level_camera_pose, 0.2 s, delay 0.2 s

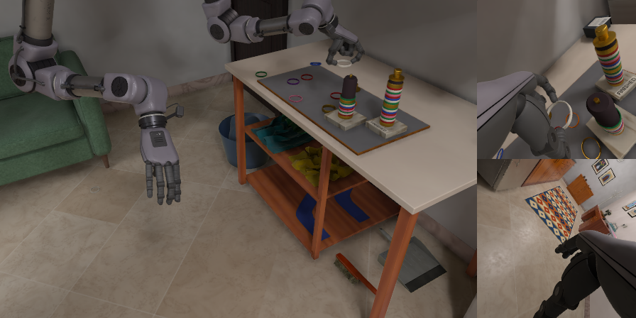R -202 598 713, -19 97 -15, 49 -4 -87, 96, tips 15 -12 123, 26 105 124, 5 106 125, -16 106 122, -40 102 103. L 321 516 1200, 1 100 0, -96 1 -29, 27, tips 15 -17 109, 24 -76 110, 5 -43 67, -12 -41 61, -27 -39 55. Base. Camera 1363, -2 59 80, 100 4 0
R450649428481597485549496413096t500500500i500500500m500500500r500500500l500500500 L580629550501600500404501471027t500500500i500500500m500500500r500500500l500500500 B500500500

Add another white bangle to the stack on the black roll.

R449649428481597485549497413096 L583630534501600500404501472013t501497499i500504499
